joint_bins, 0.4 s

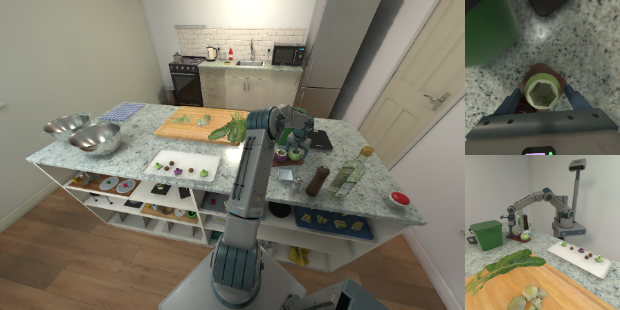R joints 58 50 -33 74 28 55 -7, 209 -643 48, 0 -17 -99, -100 -7 1, 90. Torso joints 530. Base. Head -45 42. Camera -17 90 639, 53 -52 -67, -70 -71 0

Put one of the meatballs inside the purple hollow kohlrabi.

100 100 124 158 116 131 136 208 128 128 128 128 128 128
